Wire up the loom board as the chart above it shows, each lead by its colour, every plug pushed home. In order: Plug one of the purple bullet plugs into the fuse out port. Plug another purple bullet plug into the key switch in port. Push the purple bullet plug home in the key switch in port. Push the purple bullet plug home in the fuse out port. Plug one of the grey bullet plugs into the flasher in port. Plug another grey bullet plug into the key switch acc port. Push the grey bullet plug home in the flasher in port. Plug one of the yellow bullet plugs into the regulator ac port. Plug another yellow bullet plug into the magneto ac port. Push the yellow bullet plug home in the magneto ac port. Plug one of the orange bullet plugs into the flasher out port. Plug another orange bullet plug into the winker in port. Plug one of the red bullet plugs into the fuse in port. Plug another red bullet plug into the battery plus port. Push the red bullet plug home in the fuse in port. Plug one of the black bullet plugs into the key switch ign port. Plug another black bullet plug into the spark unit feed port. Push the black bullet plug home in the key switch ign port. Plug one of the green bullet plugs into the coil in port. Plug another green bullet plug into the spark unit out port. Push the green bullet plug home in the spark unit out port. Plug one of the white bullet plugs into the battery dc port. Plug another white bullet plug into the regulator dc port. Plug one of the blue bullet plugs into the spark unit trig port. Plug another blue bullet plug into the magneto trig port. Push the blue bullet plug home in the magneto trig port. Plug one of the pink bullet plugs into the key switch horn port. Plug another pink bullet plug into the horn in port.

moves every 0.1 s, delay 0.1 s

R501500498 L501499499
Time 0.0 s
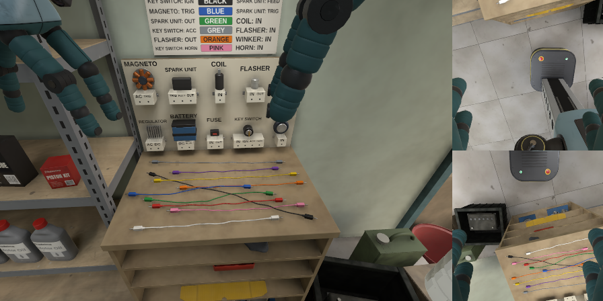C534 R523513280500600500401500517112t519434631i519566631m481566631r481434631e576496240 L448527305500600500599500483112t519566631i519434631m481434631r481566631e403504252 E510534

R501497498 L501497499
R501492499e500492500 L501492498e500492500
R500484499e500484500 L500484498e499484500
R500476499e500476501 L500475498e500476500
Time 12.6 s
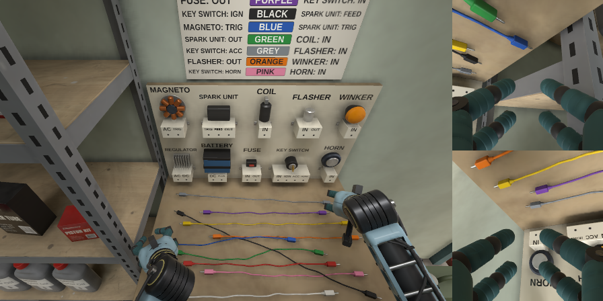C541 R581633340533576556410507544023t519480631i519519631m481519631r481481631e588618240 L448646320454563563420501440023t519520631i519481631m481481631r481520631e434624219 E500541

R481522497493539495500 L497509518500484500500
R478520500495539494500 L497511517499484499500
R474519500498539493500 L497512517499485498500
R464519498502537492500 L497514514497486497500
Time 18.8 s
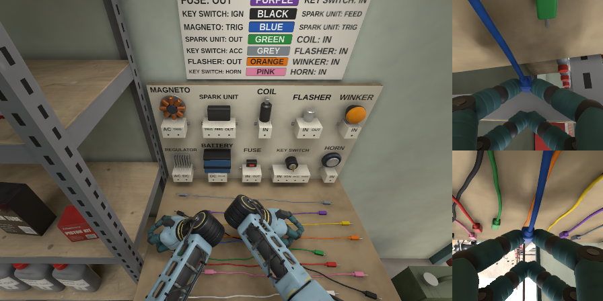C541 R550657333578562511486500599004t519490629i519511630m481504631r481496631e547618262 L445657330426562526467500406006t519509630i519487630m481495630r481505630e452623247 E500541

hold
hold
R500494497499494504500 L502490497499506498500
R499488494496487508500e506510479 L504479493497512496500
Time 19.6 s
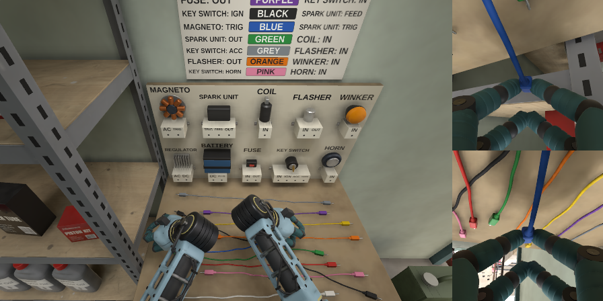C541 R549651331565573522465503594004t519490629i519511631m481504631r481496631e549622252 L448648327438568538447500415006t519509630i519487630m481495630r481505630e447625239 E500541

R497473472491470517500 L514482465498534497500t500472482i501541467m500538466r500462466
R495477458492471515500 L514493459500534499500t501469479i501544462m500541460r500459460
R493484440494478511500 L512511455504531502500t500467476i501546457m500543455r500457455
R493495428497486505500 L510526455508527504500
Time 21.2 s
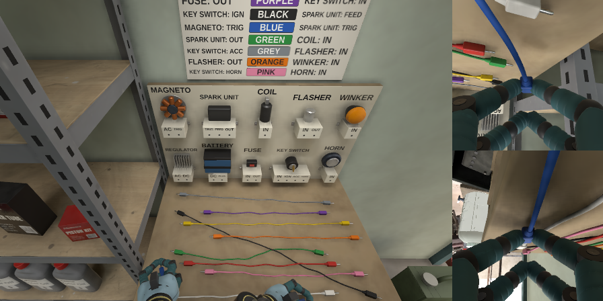C541 R547665291573561529463500593004t519490629i519511631m481504631r481496631e552623213 L455653304473562574406500466006t518510631i519488630m481495630r481505630e418617208 E500541

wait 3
L500500500
R501501500i500453454
hold
hold
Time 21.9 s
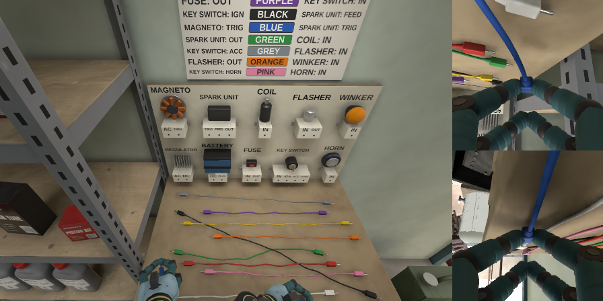C541 R547665291573562529463501593004t519490629i519511630m481504631r481496631e552623213 L455653304473562574406500466006t518510631i519488630m481495630r481505630e418617208 E500541

hold
R500499500t500526484i500460469m500461466r500539466
Rt500510495i500484492m500484491r500516491
Rt500499500i500501500m500501500r500499500
Rt500497500i500503500m500503500r500497500
Rt500496500i500505500m500505500r500495500
Rt500490500i500509499m500513499r500487499
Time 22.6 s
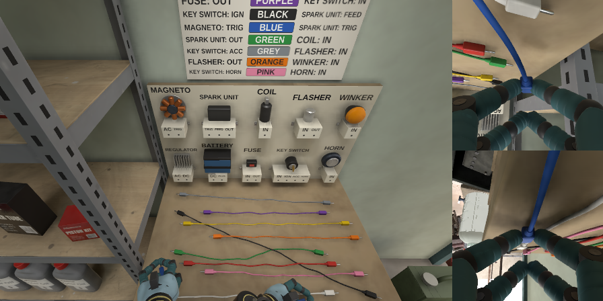C541 R547665291573562529463501593010t519488630i519514631m481507632r481493632e552623213 L455653304473562574406500466006t518510631i519488630m481495630r481505630e418617208 E500541

Rt500490501i500508500
R501498500t500496501i500503500
R501493500t500501501m500504500r500496500e497499496
R500488499500500501500e493497493 L500500500500499500500
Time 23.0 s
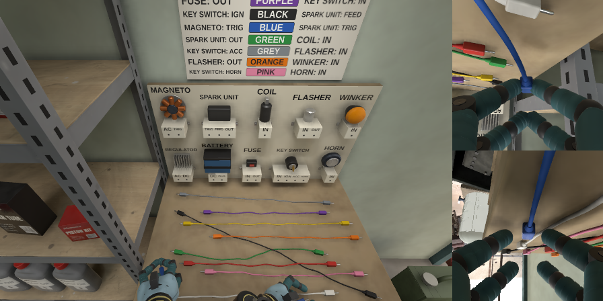C541 R547665291573562529463500593026t519478631i519521631m481518631r481482631e552623213 L455653304473562574406500466006t518510631i519488630m481495630r481505630e418617208 E500541

R496484498498500507500e488495488 L498500497500494500500
R495483497496499512500e489494487 L496501494500487500500
R501486498496493511500 L493503489500478500500
R510488499499487505500 L491504487500471500500e536508499
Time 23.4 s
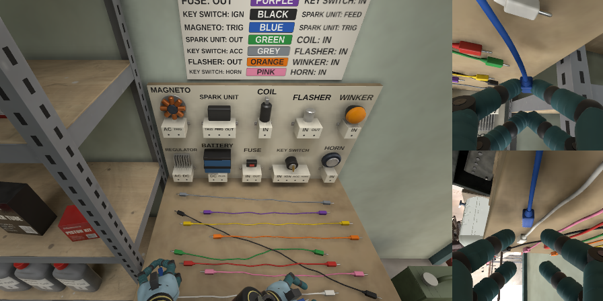C541 R546660290568567528462500593023t519481631i519520631m481520631r481481631e549621210 L454653303469562572408500460006t518510631i519488630m481495630r481505630e420618207 E500541

R518488500502478499500 L490504485500467501500t501481490i501528483m500526482r500474482e541508501
R520485500503472496500 L490504485500466501500t501478487i500533478m500531477r500469477e542507504
R511483500504467496500 L489504484500466500500t500474484i500537473m500535472r500465472e542506505
R496483500504466496500 L488506484500466500500t500472481i500541468m500538466r500462466e539504508
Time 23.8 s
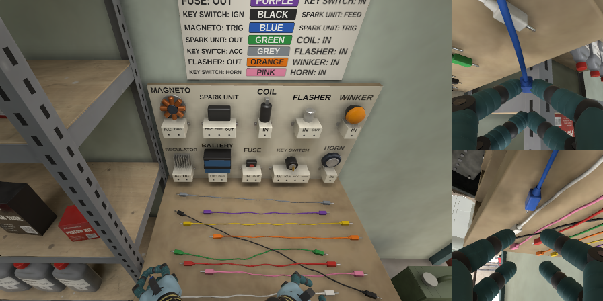C541 R550655291558569542442499582023t519481631i519520631m481520631r481481631e560619203 L450654298445562556429500430005t519509630i519488630m481495630r481505630e433621207 E500541

R477483501504466496500 L488510484500466500500t500469479i500544463m500541461r500459461
R463484501504467495500 L488515485500467500500t500467476i500546457m500543455r500457455
R462487501504472496500 L491522490500476500500i500546456
R468490501503479497500 L495526494499487500500
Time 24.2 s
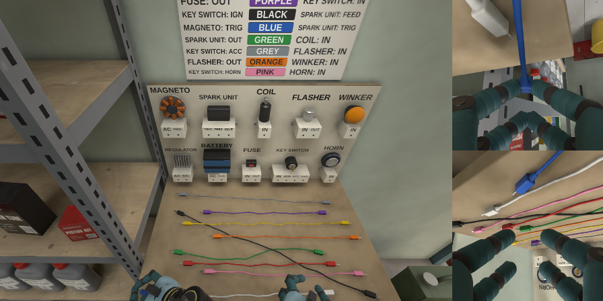C541 R544649291539564566414499552023t519481631i519520631m481520631r481480631e575615200 L445658292427561530463500407005t518509630i519488630m481496630r481504630e446622211 E500541

R481494500502488499500 L498520497499495500500
hold
Lt501469478i500545460m500541459r500459459
Lt501473483i500540469m500537468r500463468
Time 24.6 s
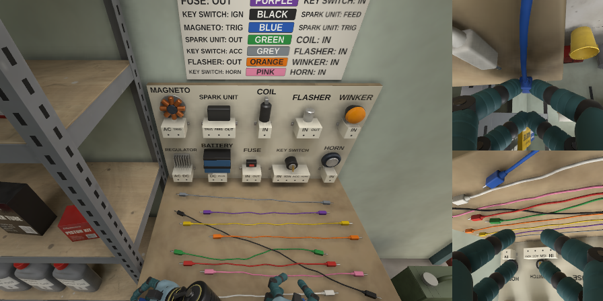C541 R536647292527562574406500534023t519481631i519520631m481520631r481480631e578614201 L444665290423561520474500403004t518509630i519488630m481496630r481504630e449622213 E500541

Lt500478488i500534477m500531476r500469476
Lt500485493i500524487m500522486r500478486
L500499500t500495498i500509496m500508496r500492496
Lt500501500i500499500m500499500r500501500
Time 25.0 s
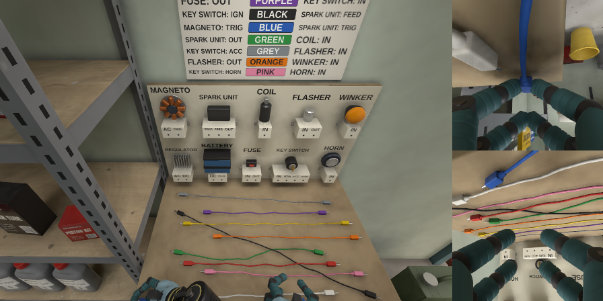C541 R536647292527562574406500534023t519481631i519520631m481520631r481480631e578614201 L444665290424561520474500403005t518509630i519488630m481495630r481505630e449622213 E500541

Lt500503500i500497500m500497500r500503500
L500500500t500504500i500496500m500496500r500504500
L499501500t500509500i500491500m500489500r500511500
Lt500507500i500493500
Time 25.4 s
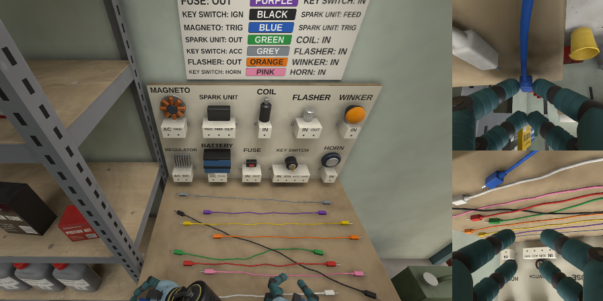C541 R536647292527562574406500534023t519481631i519520631m481520631r481480631e578614201 L444665290424561520474500403012t519513631i519484630m481492630r481508630e449622213 E500541

L499499500i500498501m500491501r500509501
L500497500
L500492500
L501488499500500499500
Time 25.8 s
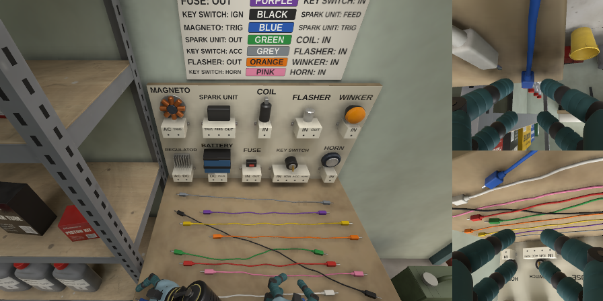C541 R536647292527562574406500534023t519481631i519520631m481520631r481480631e578614201 L444664291424561520474500403024t519520631i519479631m481482631r481518631e449622213 E500541

L503484499498500492500
L506484498497500487500
L505489498497500488500
hold
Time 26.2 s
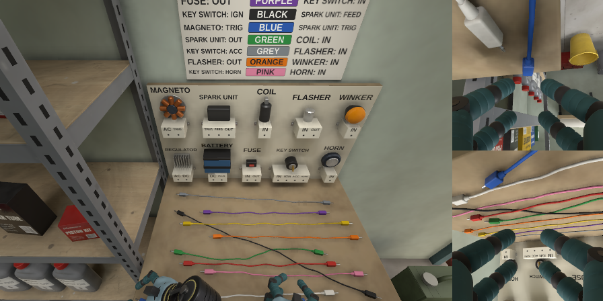C541 R536647292527562574406500534023t519481631i519520631m481520631r481480631e578614201 L445660290429568519474500403023t519520631i519480631m481481631r481519631e450622211 E500541

hold
hold
hold
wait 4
R503493510500501500500 L503492510500507500500
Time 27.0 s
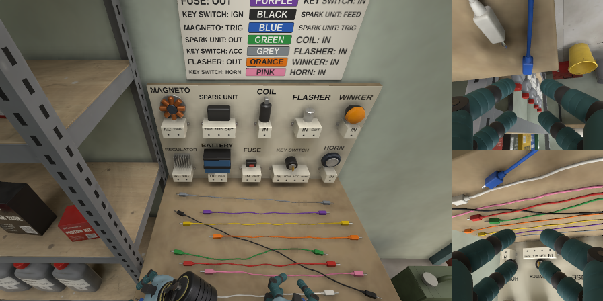C541 R536647292527562574406500534023t519481631i519520631m481520631r481480631e578614201 L446659290433572518474500403023t519520631i519480631m481481631r481519631e451621211 E500541

R506486522500502500500 L508482520501514501500
R511477536500504500500 L514470533502524501500
R514471546500506500500 L518462542503530502500
R516467551500507500500 L521457548503534502500
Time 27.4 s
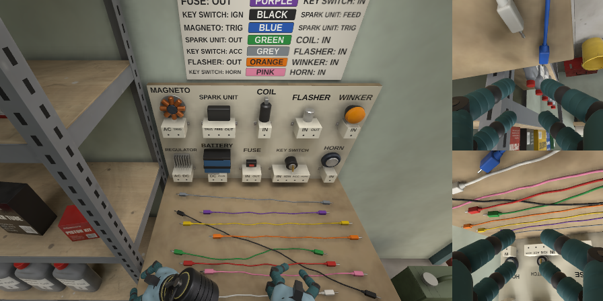C541 R538643298529562573407500536023t519481631i519520631m481520631r481480631e575617204 L448653296435571528461501408023t519520631i519480631m481481631r481519631e449622213 E500541

R516465553500507500500 L521455549504535503500
R517465553501507500500 L522455549504536502500
R517465553501507500500 L521454549504536502500
R517465553501507500500 L522454548504536502500
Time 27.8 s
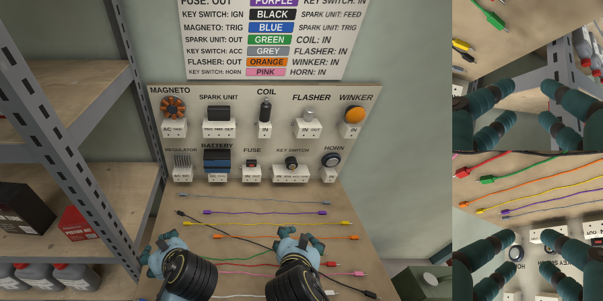C541 R544631316535562570410500544023t519481631i519520631m481520631r481480631e566624219 L456638314451568555427502432023t519520631i519480631m481481631r481519631e445625222 E500541

R516465553500507500500 L521454548504536503500
R517465552500507500500 L521454548504536503500
R516466550500507499500 L521455547504535502500
R514472542501506499500 L517462539504530501500
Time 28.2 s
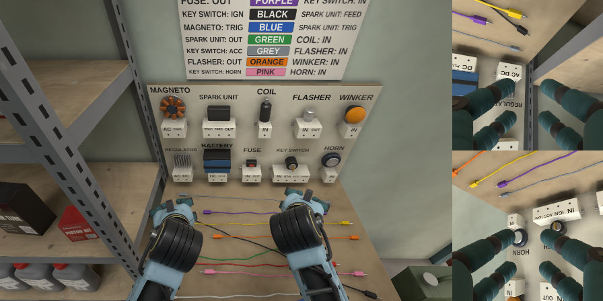C541 R550619335541562567415500552023t519481631i519520631m481520631r481480631e557625241 L465622331477565573405501469023t519520631i519480631m481481631r481519631e442626236 E500541

R510478531501504500500 L513471528503522501500
R506487517501503500500 L507482515502513500500
L503491505501506500500
L501497500
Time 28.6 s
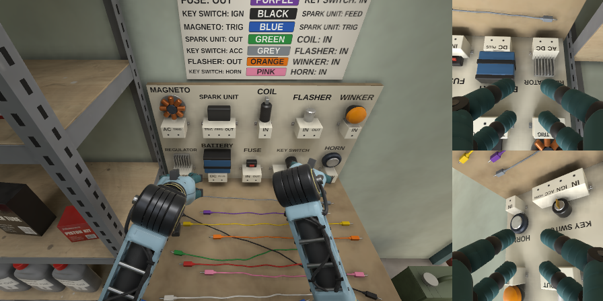C541 R554611347545562564418500557023t519481631i519520631m481520631r481480631e553622255 L470611342499562579400500498023t519520631i519480631m481481631r481519631e440624247 E500541

hold
hold
B500499500
B500491500
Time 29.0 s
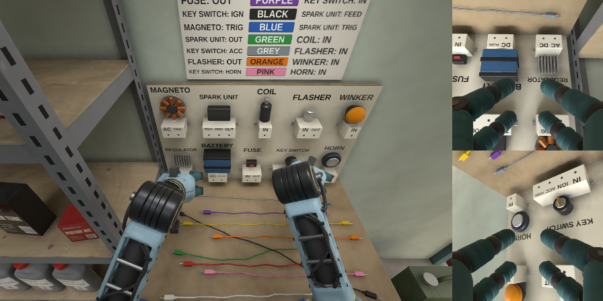C541 R554610348545562564418500558023t519481631i519520631m481520631r481480631e553622256 L470610343500562579400500500023t519520631i519480631m481481631r481519631e440624248 E500541

B500477499
B500462499
B500454499
B500454499
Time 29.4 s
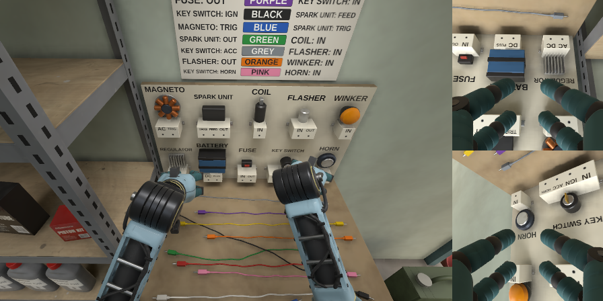C541 R555610348546561564418501558023t519481631i519520631m481520631r481480631e557622255 L472611343501562579400501500023t519520631i519480631m481481631r481519631e443624248 E500541

B500461499
B500475499
hold
hold
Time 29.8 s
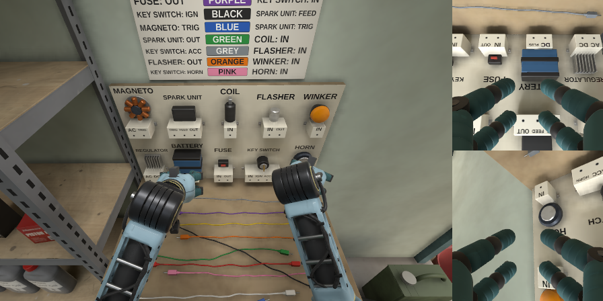C541 R553611348545562564418500557023t519481631i519520631m481520631r481480631e550622256 L469610343500562579400499500023t519520631i519480631m481481631r481519631e436624248 E500541

hold
hold
hold
hold
